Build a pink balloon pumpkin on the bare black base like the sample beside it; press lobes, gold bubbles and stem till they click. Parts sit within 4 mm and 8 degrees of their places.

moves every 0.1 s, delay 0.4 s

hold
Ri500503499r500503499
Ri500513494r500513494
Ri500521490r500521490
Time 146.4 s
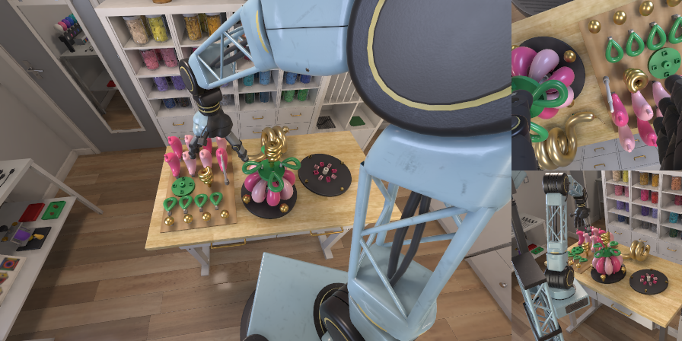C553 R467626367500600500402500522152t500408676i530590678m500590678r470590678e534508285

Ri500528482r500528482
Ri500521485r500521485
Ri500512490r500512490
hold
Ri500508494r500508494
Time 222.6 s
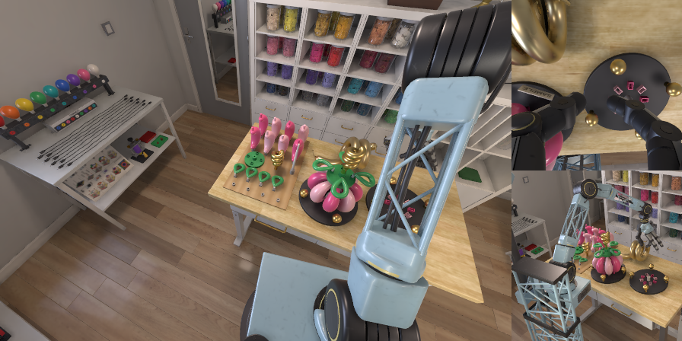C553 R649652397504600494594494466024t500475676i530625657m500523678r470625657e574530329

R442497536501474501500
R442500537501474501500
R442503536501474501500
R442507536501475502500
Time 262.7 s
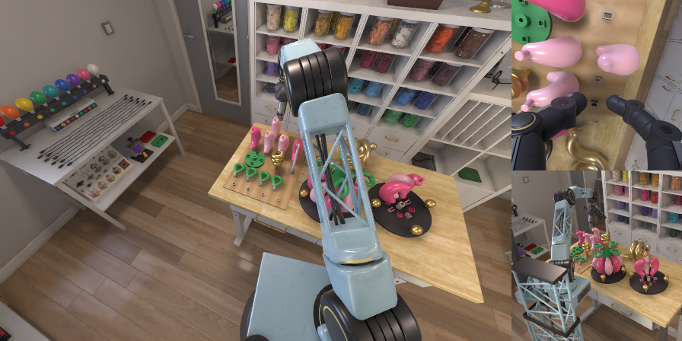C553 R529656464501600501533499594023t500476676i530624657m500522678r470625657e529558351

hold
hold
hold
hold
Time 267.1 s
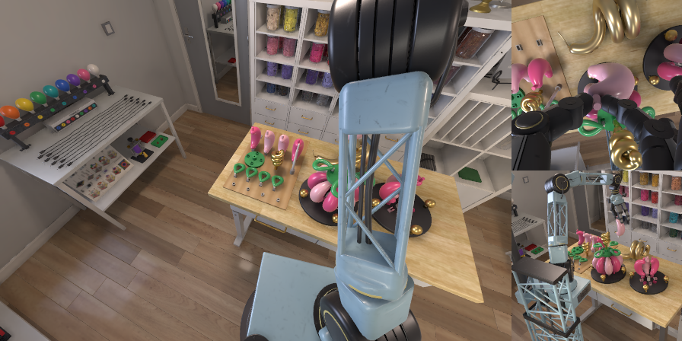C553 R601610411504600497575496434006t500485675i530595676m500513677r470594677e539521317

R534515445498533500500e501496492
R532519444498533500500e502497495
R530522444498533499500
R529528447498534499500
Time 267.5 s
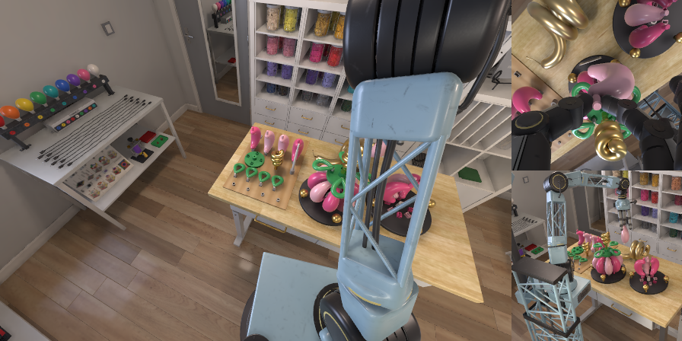C553 R618612389502600495535495406006t500485675i530595676m500513677r470594677e541517309

R530532451498535500500
R532536457499537500500
R534540465499539500500
R535544479499541500500
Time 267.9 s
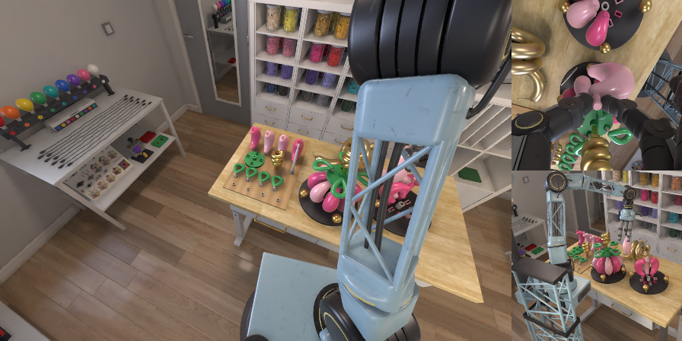C553 R632622363498600494481494402006t500485675i530595676m500513677r470594677e542515308

R535546494499540500500
R532544505499535500500
R527537510499527500500
R519526510500516499500
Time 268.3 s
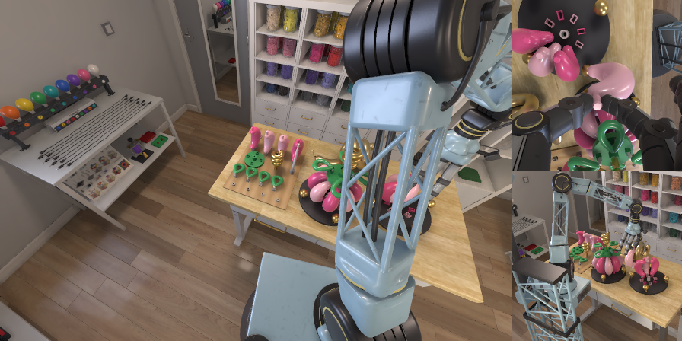C553 R644636349495600495437493423006t500485675i530595676m500513677r470594677e546520317

R511516508500508499500
R504506504
hold
hold
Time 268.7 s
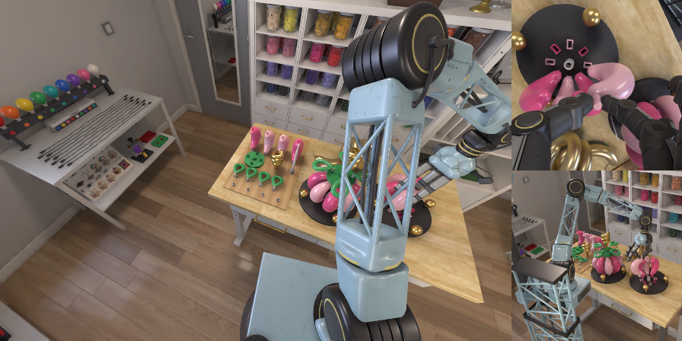C553 R657653351491600496409491460006t500485675i530595676m500513677r470594677e557536337

hold
hold
hold
R500502501
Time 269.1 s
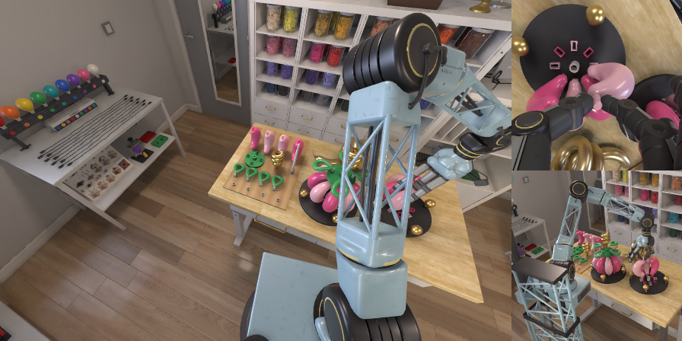C553 R659656352492600496407491463006t500485675i530595676m500513677r470594677e560540341

R500503501
R501504501500501500500
R501504500
R500505500
R500505500
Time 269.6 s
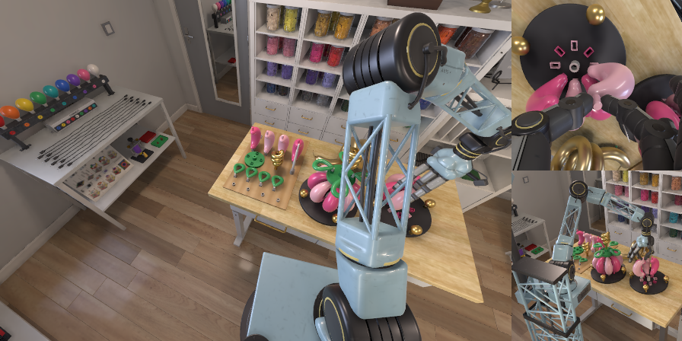C553 R659657353492600497407492463006t500485675i530595676m500513677r470594677e560540342

R500505500
R500505500
R500505500
R500506500
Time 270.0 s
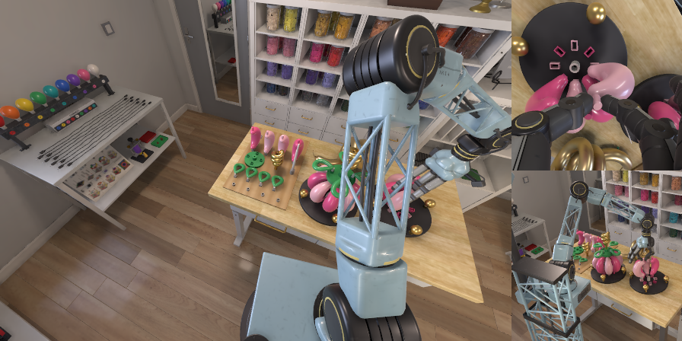C553 R659658353492600497407492464006t500485675i530595676m500513677r470594677e560541342

R500506500
R500505500
R500503500
hold
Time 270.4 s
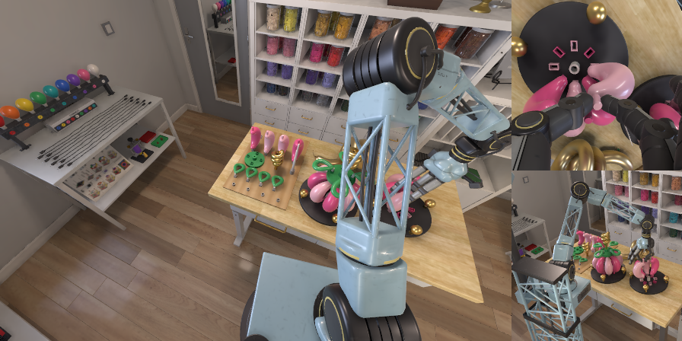C553 R659661353492600497407491464006t500485675i530595676m500513677r470594677e561542343

hold
R500502500
R500505500
R500507500
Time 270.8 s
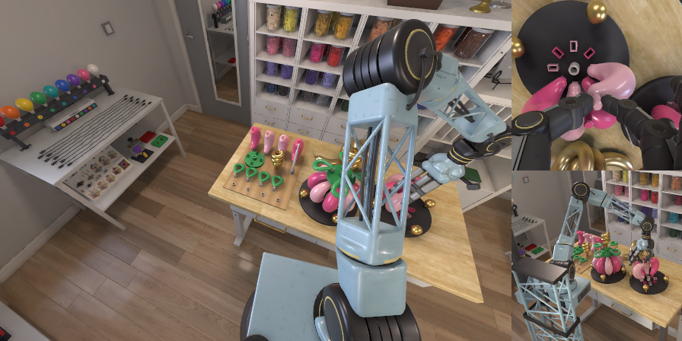C553 R659662353492600497407491464006t500484675i530595676m500514677r470594677e561543344

R500509501
R500511501
R500513500
R500515500
R500517500500500499500
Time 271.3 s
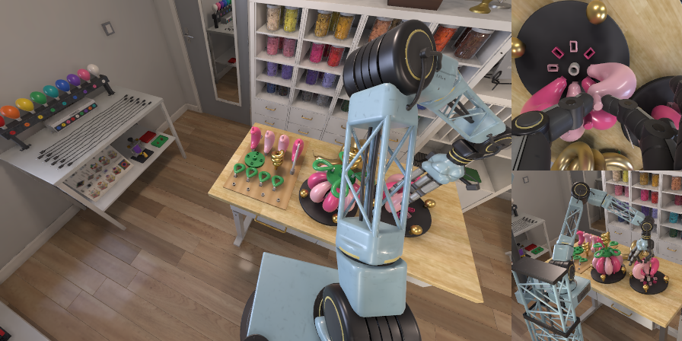C553 R659663353492600497407492464006t500485675i530595676m500514677r470594677e562543344

hold
hold
R500512501t500512495m500478492
R500508501t500504499m500492498
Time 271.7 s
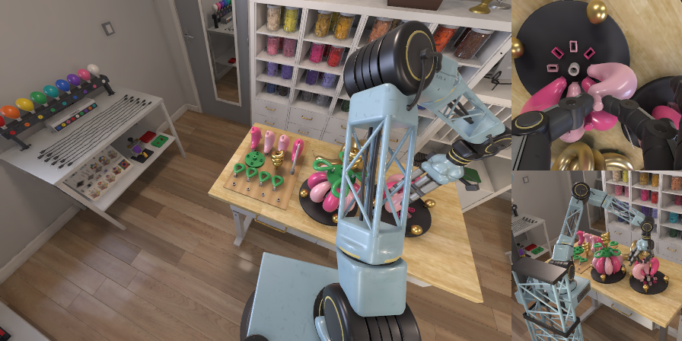C553 R659664353492600497407491464006t500485674i530595676m500515676r470594677e563543345

R499504500t500499500m500499500
R499501500m500501500
R500500500t500499500
Rt500499500
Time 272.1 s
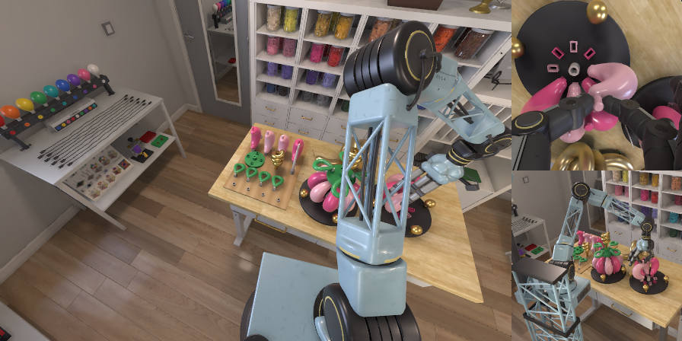C553 R659663353492600497407492464006t500486674i530595676m500515676r470594677e562543345

R500500500t500497500m500501500
Rt500496500m500502500
hold
R500499500t500498500
R500495500t500497500i500512493m500502500r500513493
R500489500t500496501i500517491m500502501r500519490
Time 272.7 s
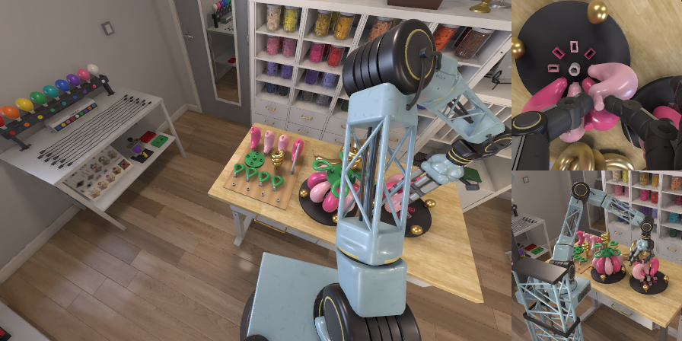C553 R659663353493600497407492464013t500482674i530595676m500518677r470594677e561543344

R499482501500497500500t500496501i500520487m500502501r500523486
R496476503500492500500i500516489r500516489
R490467507500482500500t500498501i500514490m500501501r500511491
R483460511500471500500r500509492e481475474
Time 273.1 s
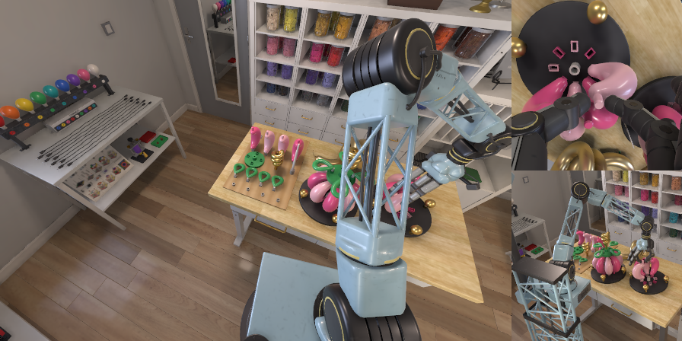C553 R659661353493600497407492464018t500479675i530603672m500520677r470604672e560542343

R476458515500463500500i500506495e478472469
R471461519500459500500t500499500r500505496
R466467523500458500500r500505496
R462474525500458500500i500501499
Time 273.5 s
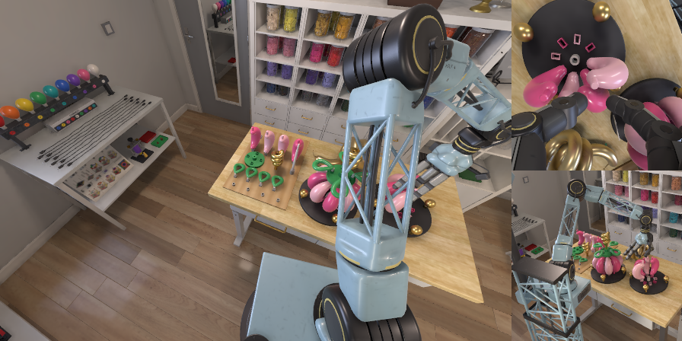C553 R656650355494600496415493448022t500476676i530620661m500522678r470618663e557537338

R458481528501458500500r500501499
R455487530501458500500r500501499
R453492531501458500500
R452495532501458500500r500502498
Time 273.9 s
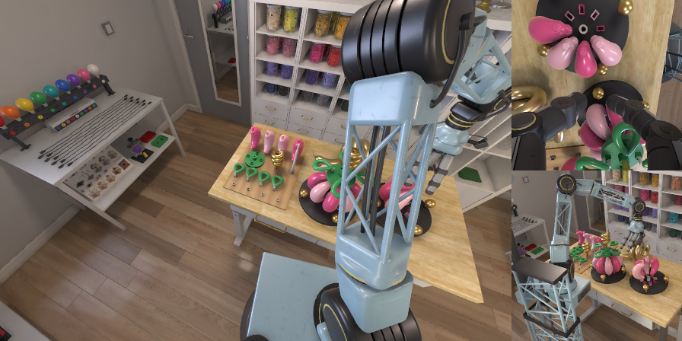C553 R641634364498600494466493406024t500475676i530624657m500522678r470624658e547523320

R451497533500458501500
R452498533500459501500
R453500532501459501500
R453500531501458501500r500503497
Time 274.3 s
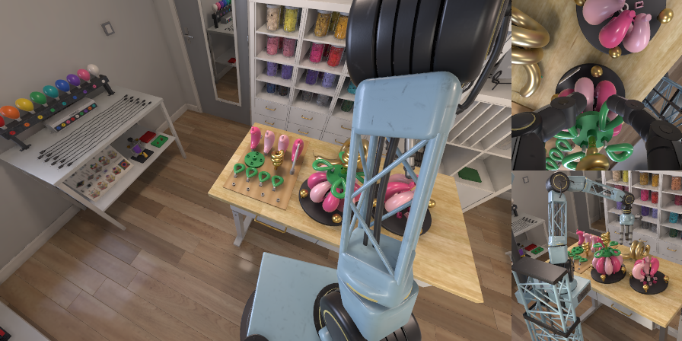C553 R622630377502600495527494404024t500475676i530624657m500522678r470623659e542516308

R453500531501458501500
R452500533501458501500
R452502533501458502500
R452503533500458502500e494506509
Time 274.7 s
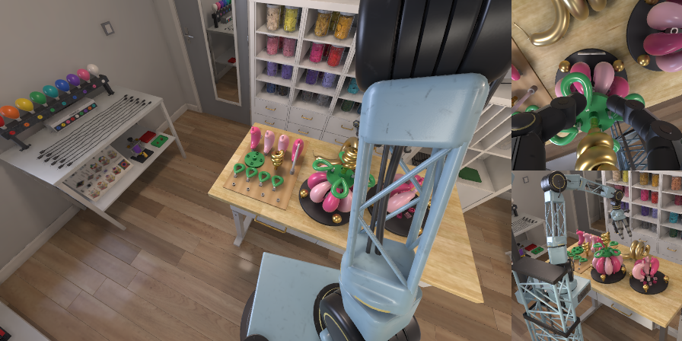C553 R604629389504600497572495431024t500475676i530624657m500522678r470622659e540514305

R454508532500458501500
R455513531500458501500
R459519528500458502500
R464525526500458502500
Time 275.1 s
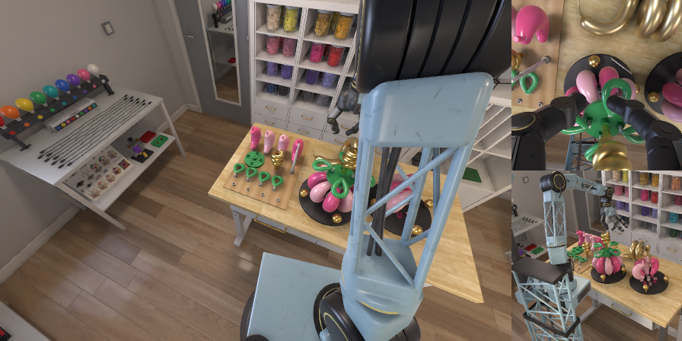C553 R582630404504600500600496493024t500475676i530624657m500522678r470622659e539515306

R468533524501458501500
R471538521501459501500
R477541516500463501500
R484540512500470501500
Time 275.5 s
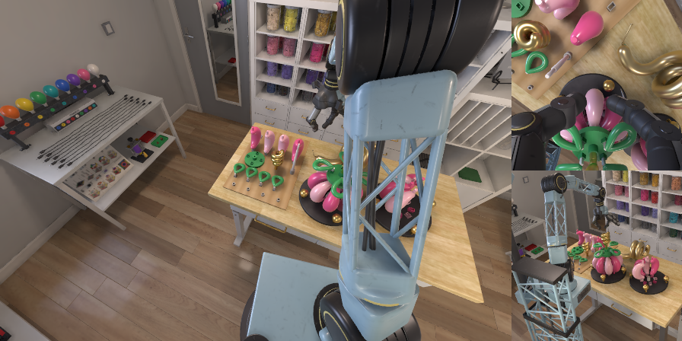C553 R564637416502600501585497552024t500475676i530624657m500522678r470622659e537520314

R490531508500480501500
R495520503501489501500
R500510500
hold
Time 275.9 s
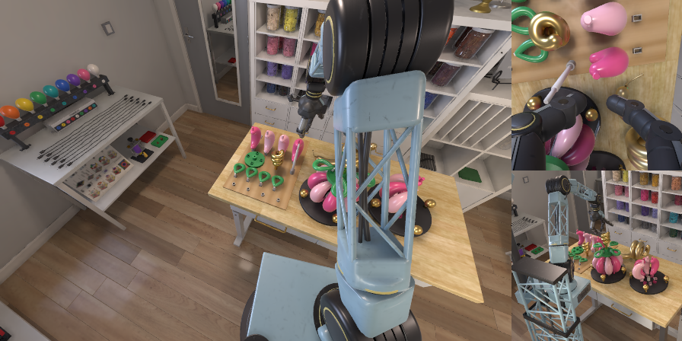C553 R554651423501600501550498586024t500475676i530624657m500522678r470622659e538524321

R501500500
hold
R500501500
R500506500
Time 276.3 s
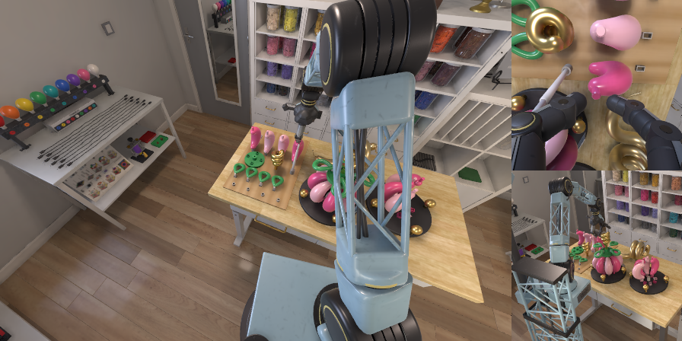C553 R552659424500600502537498593024t500475676i530624657m500522678r470622659e539528326

R500512500500501500500t500501500m500498500r500502498
R500515500t500505500m500494500
R500514500500501500500
R500508499t500505500m500494500r500503497e495504504
R500503500t500505500m500494500
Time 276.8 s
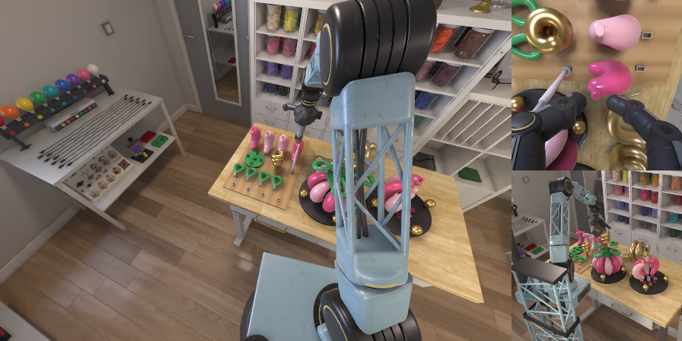C553 R552659424500600502538498593024t500475676i530624657m500522678r470622659e539528326

Rt500505500m500494500
Rt500505500m500494500
Rt500503499i500500501m500493497
Rt500510495i500495504m500483491r500500499
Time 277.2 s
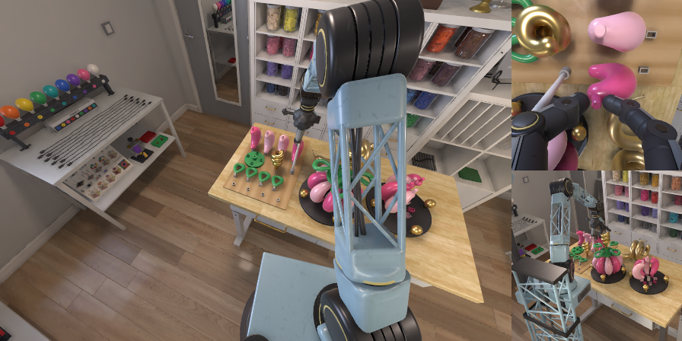C553 R552665424500600502539498592014t500480676i530624657m500517678r470621660e538530329

Rt500517492i500493506m500473485r500496503
Rt500518491i500493506m500472485r500493505
Rt500518492i500492506r500494504
Ri500492506r500496503
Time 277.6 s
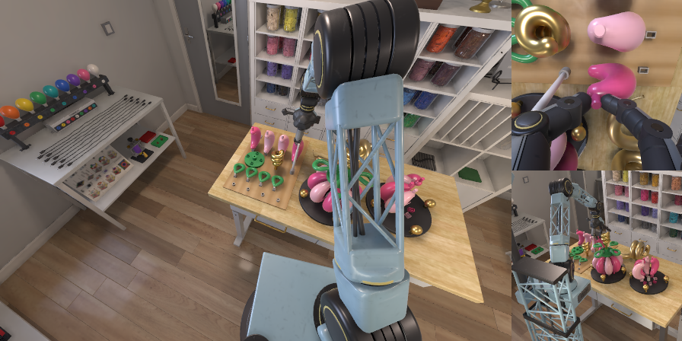C553 R552665424500600502539498592009t500482676i530625657m500514679r470621660e537530329

R500499499i500492506
R500494499i500492505r500501499
R500488499i500492505
R503481499500502500500i500492505
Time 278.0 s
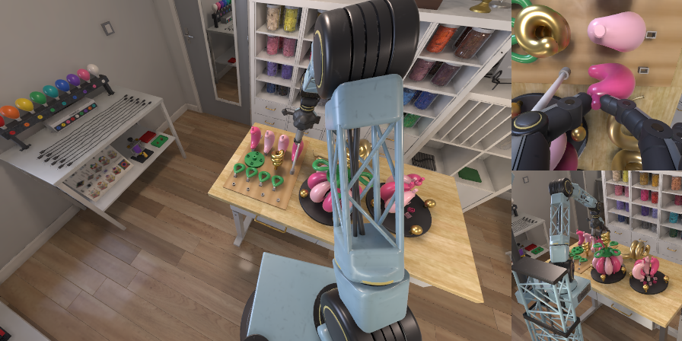C553 R552665424500600502539498592006t500483675i530617663m500512677r470610669e537530329

R507474497500506500500i500492505
R515463494500512500500i500492504
R522452490500519500500t500512495m500480491r500504497
R528445487500524500500t500514494m500478490
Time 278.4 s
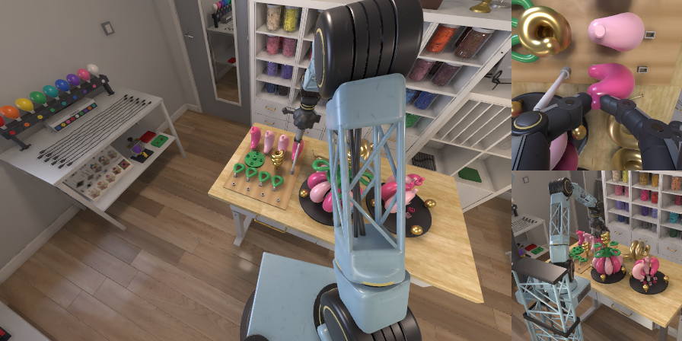C553 R552663424500600502539498592006t500483675i530607670m500512677r470606672e537529327

R532443484500527500500t500516493i500496501m500475488
R536443482499529499500t500518492i500497501m500472486
R538444480499530499500
R540447477500531499500
